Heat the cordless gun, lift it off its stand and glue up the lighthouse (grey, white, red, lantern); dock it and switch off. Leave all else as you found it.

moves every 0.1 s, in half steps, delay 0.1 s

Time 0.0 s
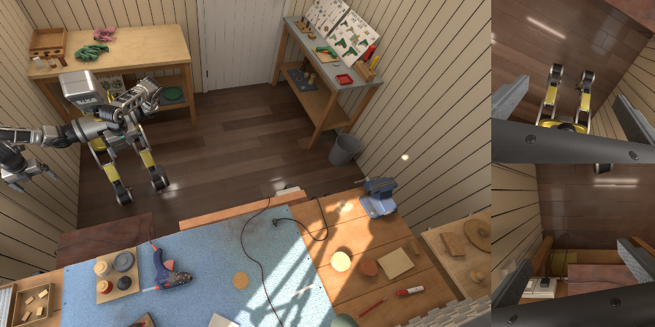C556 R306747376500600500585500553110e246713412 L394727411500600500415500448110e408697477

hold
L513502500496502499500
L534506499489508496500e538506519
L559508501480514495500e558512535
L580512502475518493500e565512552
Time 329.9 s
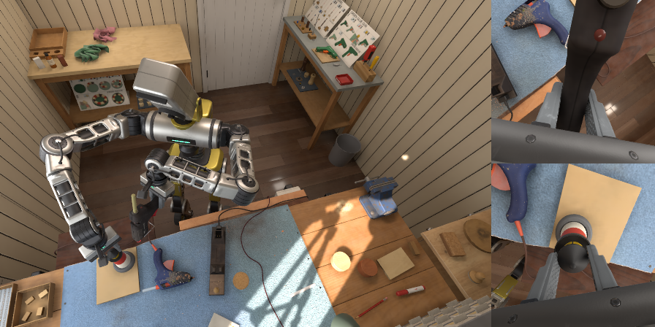C556 R400749308506600493432499427036e361676372 L439717345486596477416500554028e515684346

R498510499
hold
hold
R499508502
R499504502
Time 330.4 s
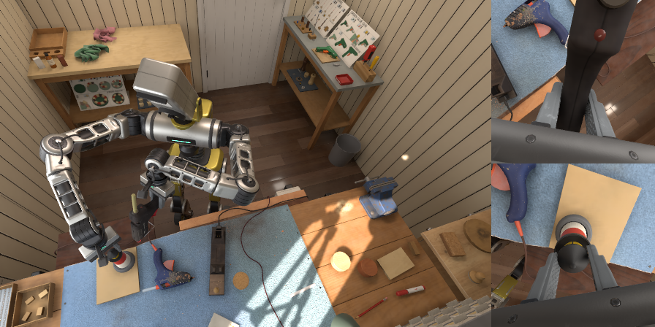C556 R400749308506600493432499427036e361676372 L439717345486596477416500554028e515684346

R498502499
R498500499502500501530
hold
hold
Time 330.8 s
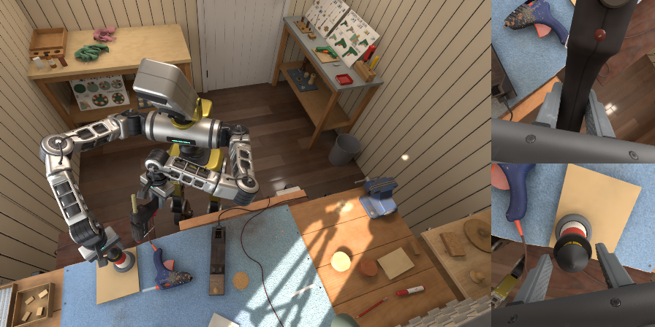C556 R400749308506600494432500427066e361676372 L439717345486596477416500554028e515684346

hold
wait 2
R500496500
R499482502
R499466502
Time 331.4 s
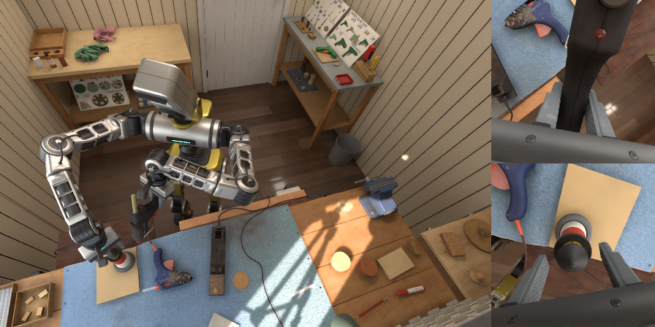C556 R400748308506600494432500427066e361676372 L439717345486596477416500554028e515684346

R499448502
R499436502
R499444502
R497460501
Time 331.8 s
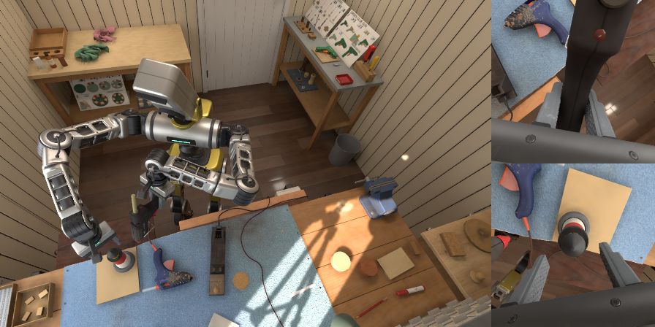C556 R399736308506600494432500427066e361672374 L439717345486596477416500554028e515684346

R499480502
hold
R500500500
hold
B500500501
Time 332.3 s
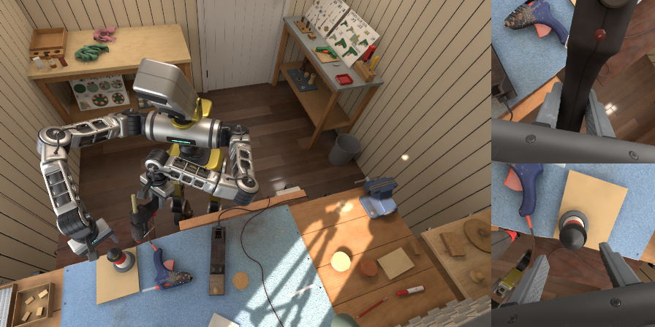C556 R399732309506600494432500427066e361670375 L439717345486596477416500554028e515684346

B499500507
B498500518
B497500532
R504500499 B496500544
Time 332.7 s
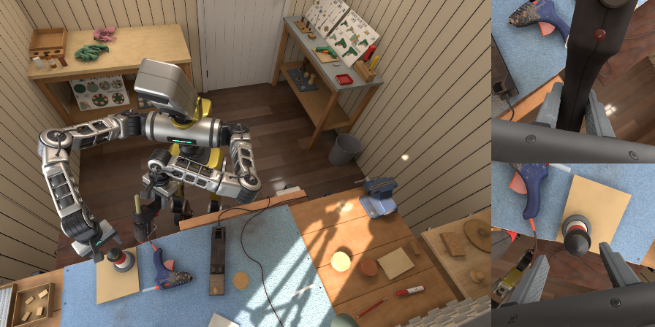C556 R404732307506600494435500424066e363670373 L442717345487596476414500551028e517684348

L503498499 B494500554
B493500562
L501498503 B493499568
B493499572
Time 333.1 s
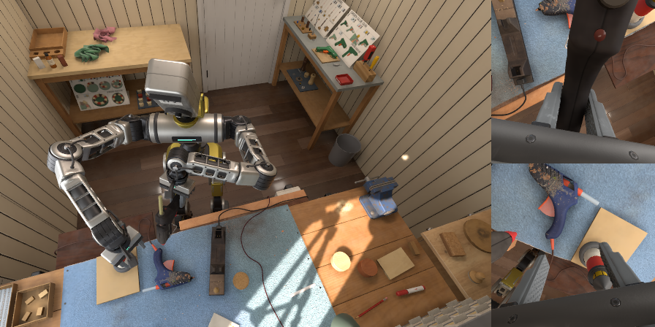C556 R428732303507600496449500414066e375671361 L459717347491596474406500535028e531684362

R500500500 L500498500 B493499573
B493500572
B493500568
B493500562
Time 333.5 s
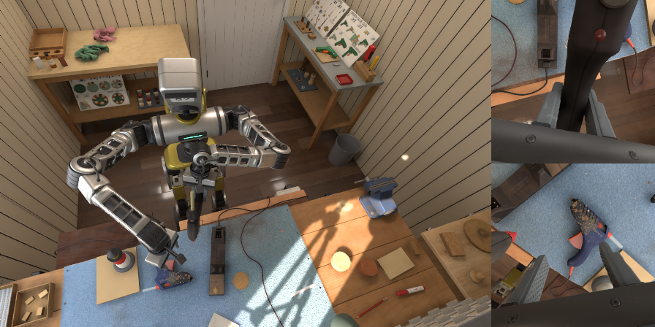C556 R459732303507600497470500405066e394670348 L479717353497596473401500513028e546684384

B494500555
B495500545
B497499533
R498500499 B498499521
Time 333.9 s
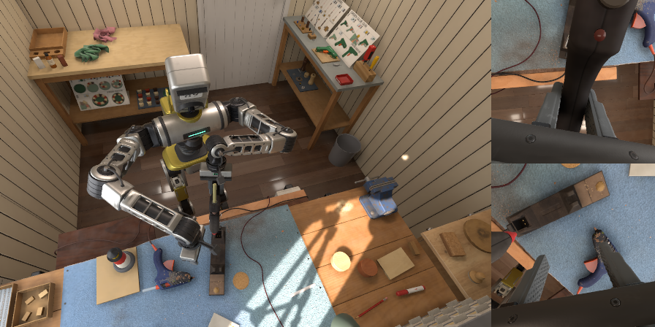C556 R480732308508600498485500401066e410670341 L492717361501596473400500497028e554684403

R496500499501500498500
R496500499 L496498499
hold
hold
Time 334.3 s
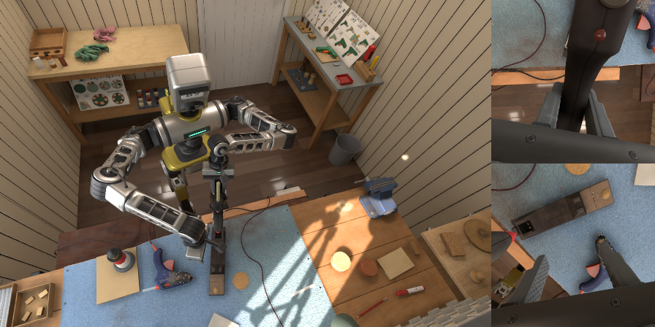C556 R482732309509600499488500401066e413671340 L493717362502596473400500495028e555684407

hold
R494506500501498492500 L500512487494500500500
R484514497504494482500 L502530469488500498500
R479522495505492474500 L502550450484498499500
